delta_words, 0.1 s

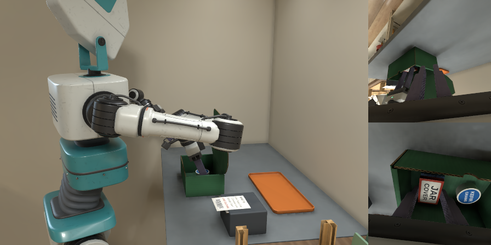R 74 505 1078, 37 93 3, -9 0 100, 54. L -62 403 1308, 64 67 -37, 51 0 86, 20. Base. Camera 542, 0 25 97, 100 2 0

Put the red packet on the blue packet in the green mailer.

R down 1 tipaway 0 open 7 L right 0 tipaway 0 B500500500
